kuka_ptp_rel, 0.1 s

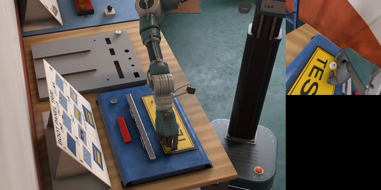R joints 47 59 -70 86 67 -34 1, 570 -281 46, 1 -3 -100, 90 45 0, 24, tips 16 20 107, 17 74 108, 7 43 72, -10 41 62, -22 39 56. Torso joints 760. Base. Camera 1623 -112 1271, -71 -18 -68, -26 97 1

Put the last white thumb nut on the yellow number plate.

PTP_REL {A1 -0.02, A2 0.45, A3 0.44, A4 1.32, A5 -2.20, A6 -0.88, A7 3.53}
GRIP(23.3)
SET_little({little_x -0.4, little_y 1.4, little_z 1.5})
